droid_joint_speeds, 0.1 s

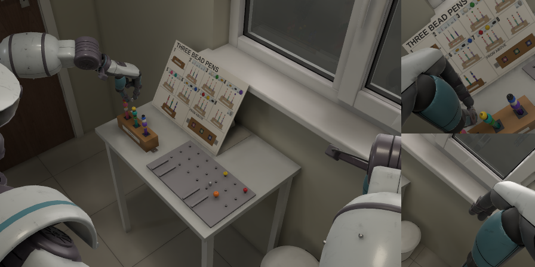R joints 63 103 -20 109 95 -64 16, 594 -583 1175, -1 0 -100, 100 0 -1, 119, tips 21 -14 152, 30 130 154, 6 130 155. L joints 101 68 -79 110 60 -53 35, 753 329 917, 5 0 -100, -97 24 -4, 0, tips 21 -43 153, 24 -71 155, 9 -56 78. Torso joints 418. Base. Camera -16 -640 1823, 57 47 -67, 64 -77 0

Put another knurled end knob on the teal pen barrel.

[0.00, -0.01, 0.00, -0.01, 0.00, 0.00, -0.01, 0.00, 0.000, 0.000, 0.000, 0.000, 0.000, 0.000, 0.000, 0.000, 0.000, -0.03, -0.02, 0.00, -0.01, -0.04, 0.01, 0.03, 1.00, 0.000, 0.000, 0.000, 0.000, 0.000, 0.000, 0.000, 0.000, 0.000, 0.000, 0.000, 0.000, 0.00]
